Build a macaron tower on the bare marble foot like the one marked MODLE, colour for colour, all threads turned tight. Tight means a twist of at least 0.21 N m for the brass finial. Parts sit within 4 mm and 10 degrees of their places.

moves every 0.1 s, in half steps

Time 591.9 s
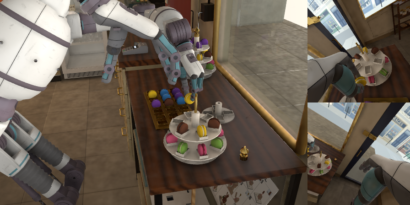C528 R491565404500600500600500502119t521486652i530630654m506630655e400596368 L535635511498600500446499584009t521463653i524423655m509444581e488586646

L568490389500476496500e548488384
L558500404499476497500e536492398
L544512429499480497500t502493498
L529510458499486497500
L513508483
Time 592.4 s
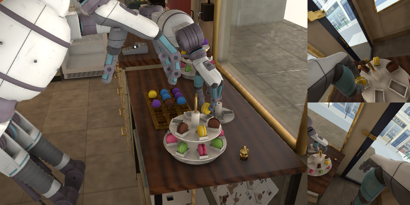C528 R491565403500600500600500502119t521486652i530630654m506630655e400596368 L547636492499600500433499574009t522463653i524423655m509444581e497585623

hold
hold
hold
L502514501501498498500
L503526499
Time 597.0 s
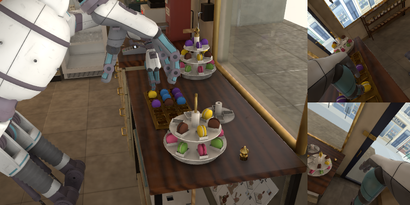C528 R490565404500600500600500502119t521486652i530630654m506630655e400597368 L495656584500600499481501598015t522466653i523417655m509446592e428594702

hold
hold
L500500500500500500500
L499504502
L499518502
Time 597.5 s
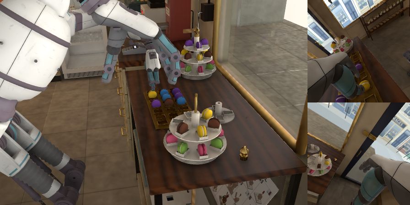C528 R491565403500600500600500502119t521486652i530630654m506630655e400596368 L495657585500600500482500598015t522466653i523417655m509446592e428594702

L499534502
L500542500
L502540501
L502526501
hold
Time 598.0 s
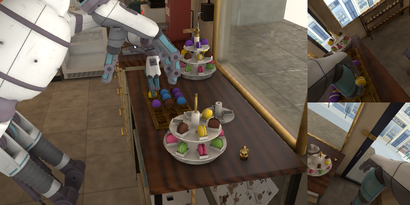C528 R491565404500600500600500502119t521486652i530630654m506630655e400596368 L495666585500600500482500598015t522466653i523417655m509446592e428597701

hold
hold
Lt500497500i500502500
Lt500495500i501504500
hold
Lt500496500i501504500
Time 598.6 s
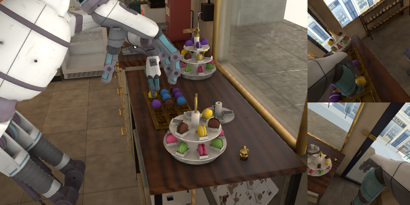C528 R491565404500600500600500502119t521486652i530630654m506630655e400596368 L495666585500600500482500598010t522463653i524420655m509446592e428597701

Lt500500499i499500500
Lt500497499i500503499m500500499
Lt500495499i500505499m500501496
hold
Lm500500496
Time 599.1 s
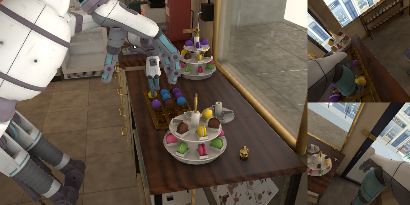C528 R491565404500600500600500502119t521486652i530630654m506630655e400596368 L495666585500600500482500598008t521462653i523421655m509446589e428597701

L500496500t501494499i501505499m500500496
L500482500500502500500m500500496
L498460499i501506499m500500496
L504446478500506500500e523482491
L514444441500512500500t500495499m500499497e565484469
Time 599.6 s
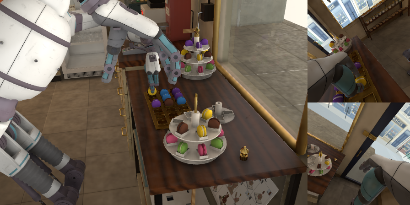C528 R491565404500600500600500502119t521486652i530630654m506630655e400596368 L495659584500600500484500599007t522461653i524421655m509446583e429595701

L524450404502516501500
L526460386502516501500
L526466380500514500500
L526468380500514500500e610498418
L526468381500514500500e607490410
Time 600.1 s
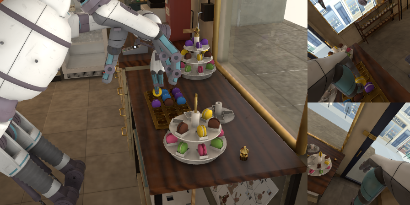C528 R491565403500600500600500502119t521486652i530630654m506630655e400596368 L502649557500600500497500600008t521462653i524421655m509445582e456595684

L526466380498514499500e600488405
L526468380498512499500e591490402
L527468378499512497500e587488396
L528470380499512497500e580488391
L526472380500514500500e573490387
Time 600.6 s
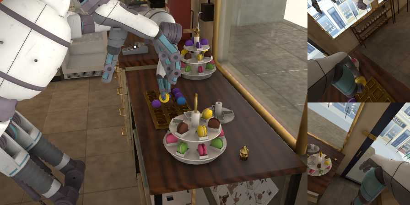C528 R491565404500600500600500502119t521486652i530630654m506630655e400596368 L509641526500600501509499600008t521462653i524421655m509445582e480591658

L526470380498514499500e565488386
L527476378498516499500e559492379
L525484383499516497500e551498378
L525488388499518497500e542498383
L520498407499518497500
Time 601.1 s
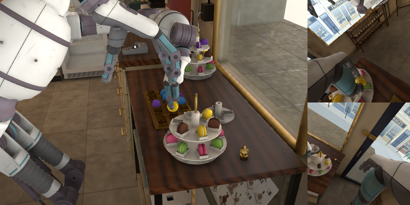C528 R491565403500600500600500502119t521486652i530630654m506630655e400596368 L516635496500600500523500597008t521462653i524421655m509445582e495589628

L515506431498516499500
L511504459498510499500
L504504484
L501500498
hold
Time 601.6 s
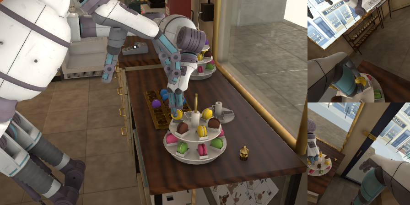C528 R491565403500600500600500502119t521486652i530630654m506630655e400596368 L518636486500600500531500595008t521462653i524421655m509445582e498591616

Lt502494498m500500499
L502504501
L502514501500498500500
L504526501500496500500
L502530501500496500500
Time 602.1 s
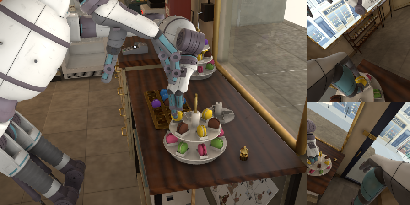C528 R491565403500600500600500502119t521486652i530630654m506630655e400596368 L519638486500600500529500596008t522461653i524421655m509445581e498593617

L501528503e499506504
L500516500e499500502
hold
hold
hold
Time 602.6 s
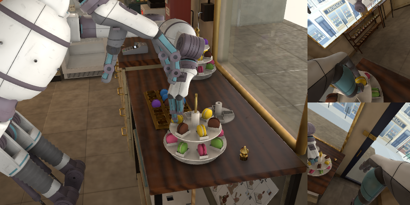C528 R491565404500600500600500502119t521486652i530630654m506630655e400596368 L519642486500600500528500596008t522461653i524421655m509445581e498594617

hold
hold
Lt500495499
hold
hold
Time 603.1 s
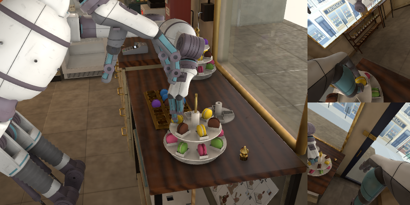C528 R491565404500600500600500502119t521486652i530630654m506630655e400596368 L519642486500600500528500596008t522462653i524421655m509445581e498594617

hold
hold
hold
Lt500496500i500504499
Lt500499500i500501500
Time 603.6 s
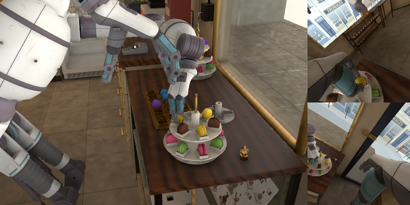C528 R491565404500600500600500502119t521486652i530630654m506630655e400596368 L519642486500600500528500596008t522462653i523422655m509445581e498594617

Lt500500499i500499500
Lt500500499
Lt500501500i500499500
Li500499500
Lt500503500i500497500
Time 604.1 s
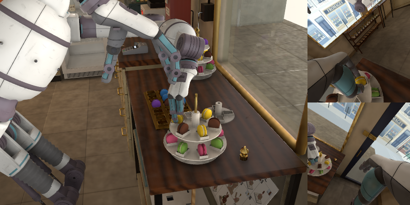C528 R491565403500600500600500502119t521486652i530630654m506630655e400596368 L519642486500600500528500596011t522464653i523420655m509445581e498594617

hold
Lm500501504
Lm500500507
L500496500m500500508
L500474500m499500507
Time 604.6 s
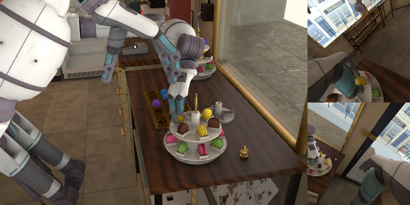C528 R491565404500600500600500502119t521486652i530630654m506630655e400596368 L519642486500600500528500596014t522466653i523417655m509445587e498594617

L499448502m499500503
L499426513500496500500m500500503
L497428531500492500500m500500502e495456530
L497466565500488500500m500500502e483472566
L495512599500484500500e471500600
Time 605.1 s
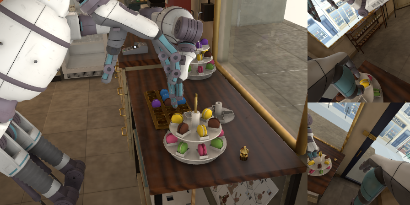C528 R491565403500600500600500502119t521486652i530630654m506630655e400597368 L518628492501600500524500597014t522466653i523417655m508446592e496586624

L496544618499482502500e460522617
L495550620499482502500e453526617
L496548618502484501500e447522612
L495546616502484501500e442522608
L495542616500484500500e437516604
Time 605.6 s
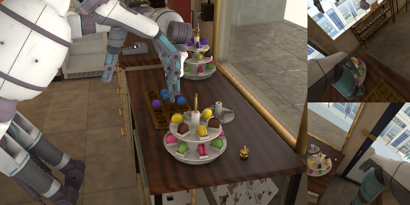C528 R491565404500600500600500502119t521486652i530630654m506630655e400597368 L517639522501600500509500600014t522466653i523417655m508446593e484591653

L492548617501484503500e431520602
L496544618502482501500e424518599
L497546616502480501500e420518594
L495546609500480500500e422510582
L494544596499482502500
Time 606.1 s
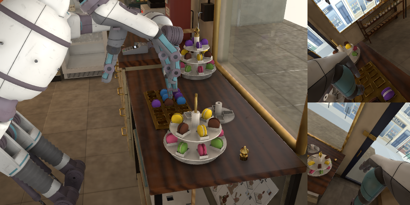C528 R491565404500600500600500502119t521486652i530630654m506630655e400597368 L515651552500600500492500600014t522466653i523417655m508446593e464596677

L496536573500484500500
L498528551502486501500
L499516525
hold
L500502500500500500500
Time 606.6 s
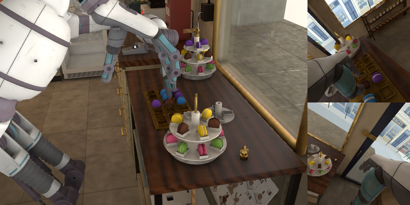C528 R491565404500600500600500502119t521486652i530630654m506630655e400597368 L514657563500600500483500599014t522466653i523417655m508446593e455597685

hold
hold
L501516498
L501534498
L501544498
